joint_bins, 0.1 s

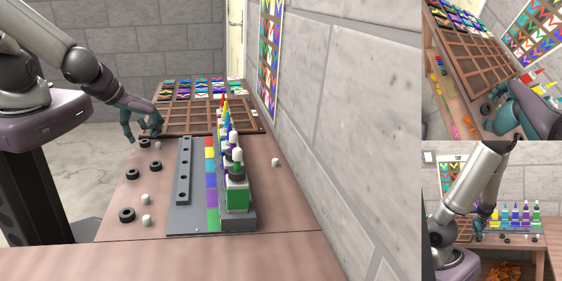R joints 67 35 68 136 -1 9 -59, 378 69 26, 0 0 -100, 61 79 0, 44, tips 15 18 124, 24 76 125, 6 76 125, -10 40 66, -21 39 60. Torso joints 595. Base. Camera 797 -510 370, -32 82 -47, 94 34 -4

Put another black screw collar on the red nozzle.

125 129 125 128 127 126 128 110 128 130 128 128 127 128 127 126 128 128 128 128 128 128 128 128 128 128 128
